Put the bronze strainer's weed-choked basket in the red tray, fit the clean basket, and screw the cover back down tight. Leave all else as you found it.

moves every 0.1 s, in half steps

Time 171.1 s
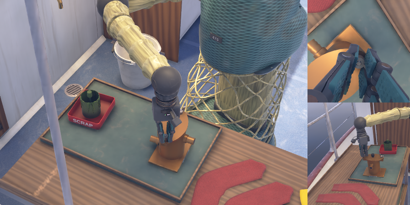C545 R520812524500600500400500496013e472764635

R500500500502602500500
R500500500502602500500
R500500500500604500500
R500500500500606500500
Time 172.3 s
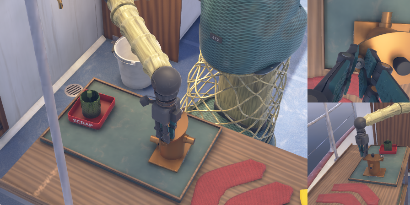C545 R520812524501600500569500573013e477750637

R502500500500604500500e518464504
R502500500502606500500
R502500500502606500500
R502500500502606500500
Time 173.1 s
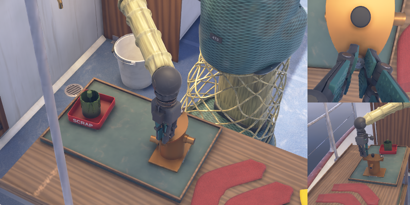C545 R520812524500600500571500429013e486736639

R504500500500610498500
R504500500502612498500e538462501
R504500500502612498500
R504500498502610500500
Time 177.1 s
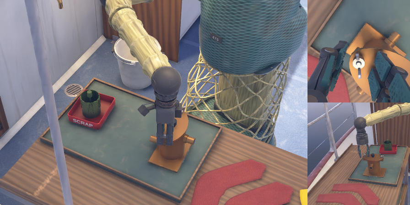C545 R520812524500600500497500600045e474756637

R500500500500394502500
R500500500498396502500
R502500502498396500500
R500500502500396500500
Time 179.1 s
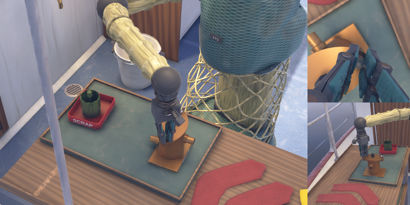C545 R520812524500600500404500470013e472767635

R500500500500578500500
R500500500502596500500
R500500500502600500500
R500500500502602500500
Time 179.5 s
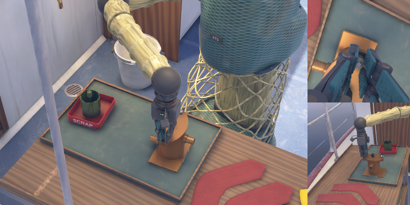C545 R520812524500600500406500535013e473762635

R500500500502606500500
R500500500502606500500
R500500500500604500500
R500500500500606500500
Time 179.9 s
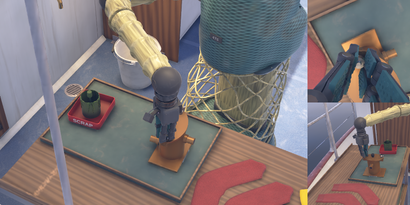C545 R520812524500600500468500595013e474758636

R500500500502606500500
R500500500502606500500
R500500500502606500500
R502500500500606500500
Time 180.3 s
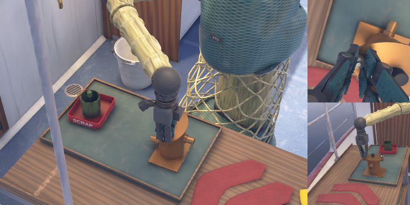C545 R520813524500600500546500589013e476752637

R502500500500606500500
R502500500502606500500
R502500500502606500500
R502500500500606500500
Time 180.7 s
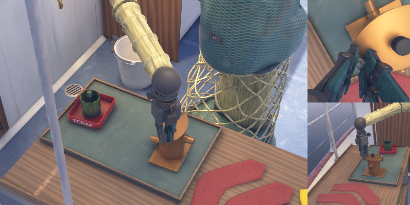C545 R520813524500600500592500539013e479747638

R502500500500606500500
R502500500500606498500
R502500500502604498500
R502500500502606498500
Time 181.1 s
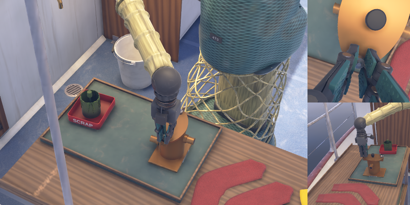C545 R519813524500600500588500452013e483740638

R504500500502608500500
R504500500502608500500e534460501
R504500500502610500500
R504500500500612500500
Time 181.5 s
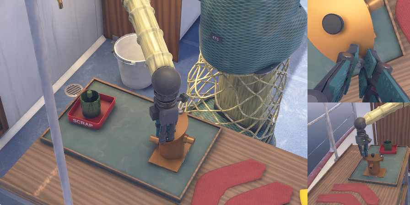C545 R519813524500600500524500403013e489732639

R504500500500610500500
R504500500502610500500
R506500497502612498500
R506500497502612498500
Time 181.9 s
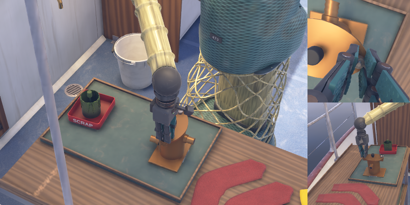C545 R519813524500600500444500417013e497725639

R506500497502610498500
R506500497502610500500e558468497
R506500497500578500500
R506500497500532500500
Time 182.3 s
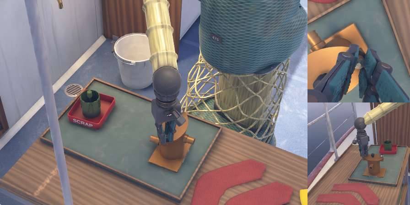C545 R519813524500600500405500469013e507719639

hold
hold
R506500497500500500532
hold
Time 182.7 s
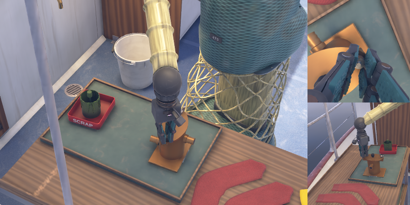C545 R519813524500600500405500470018e508719639

hold
hold
hold
hold
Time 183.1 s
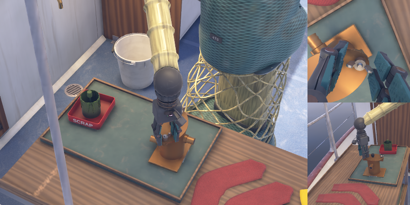C545 R520813524500600500405500470045e508719638

R500500500500484500500
R500500502500444500500
R498500502500406500500
R498498500498392500500
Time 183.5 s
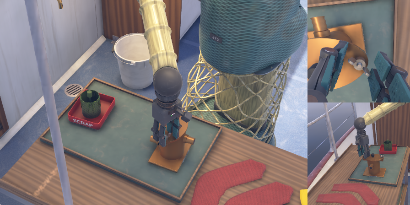C545 R520813524500600500430500428045e502722639

R500500500498390500500
R500500500498390500500
R500500500500388502500
R498500500500388502500e468530499
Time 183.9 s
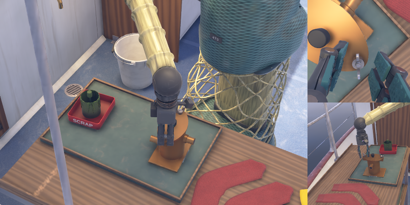C545 R520813524500600500496500400045e492730639

R500500500498390500500
R500500502498390500500
R500500500500390500500
R500500500500392502500
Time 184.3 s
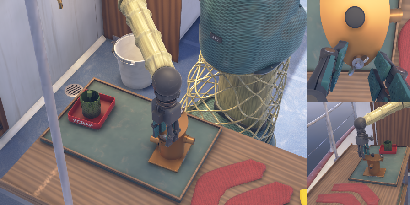C545 R520813524500600500578500438045e485737639

R500500500498394500500
R500500502498396500500
R498500500500394500500
R500500500500394502500
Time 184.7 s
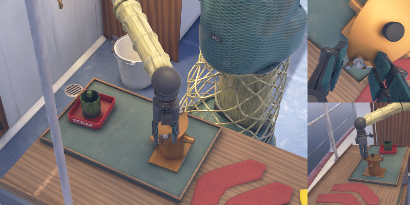C545 R520813524500600500599500513045e480744638

R502500500500394502500
R502500502500396500500
R500500500498396500500
R500502500498394500500
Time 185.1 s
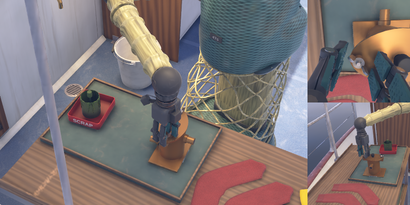C545 R520813524500600500568500573045e476751637

R500500500500394500500
R500500500500396500500
R500500500500396502500
R500500500498394502500
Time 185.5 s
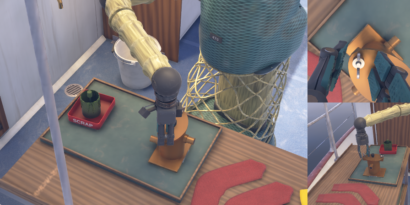C545 R520813524500600500485500599045e474757636

R500500500498394500500
R500500500500394500500
R500500500500394500500
R500500500500396500500
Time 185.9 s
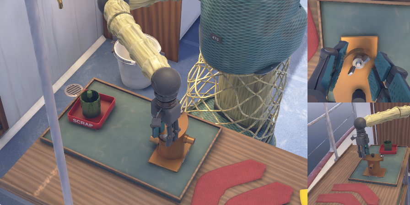C545 R520813524500600500419500558045e473762635

R500498502498396502500
R500500500498398502500
R502500500500400500500e496526496
R500500500500406500500
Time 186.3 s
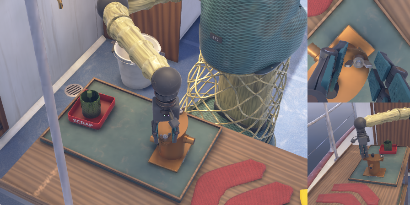C545 R520812524500600500401500486045e472766635

R500502500500442500500
R500500502500480500500
hold
hold
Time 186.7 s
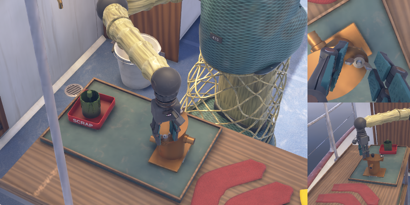C545 R520813524500600500405500469045e471768634

R500500500500500500460
R500498500500500500460
R502498500500500500460
R502500500500500500476
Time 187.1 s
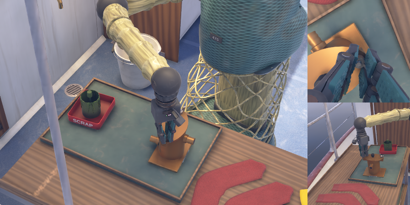C545 R520812524500600500405500469013e471768634

R500500500
hold
R500500500500508502500
R500500500500544500500e507466505
R500500500500582500500
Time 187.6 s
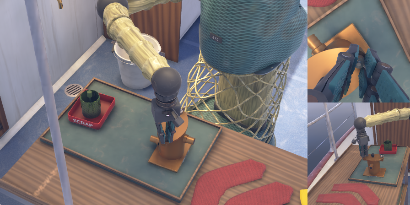C545 R520813524500600500402500483013e472765635

R500500500500600500500
R500500500502604500500
R500500500502604500500
R500500500502604500500
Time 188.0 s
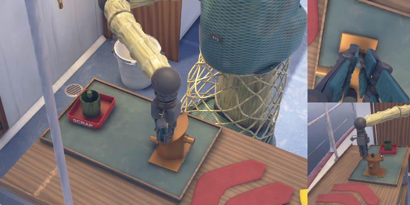C545 R520813524500600500417500556013e473759636

R500500500502604500500
R500500500502604500500
R500500500500602500500e510470505
R500500500500604500500
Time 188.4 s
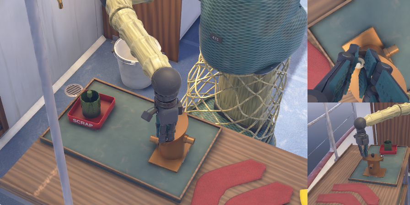C545 R520813524500600500480500598013e475754637

R502500500502604500500
R502500500502604500500
R502500500502602500500
R502500500500604500500
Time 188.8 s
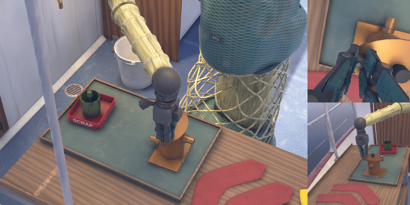C545 R520813524500600500555500584013e478748637

R502500500500606500500
R502500500502606498500
R502500500502606498500e522466504
R502500500502608500500
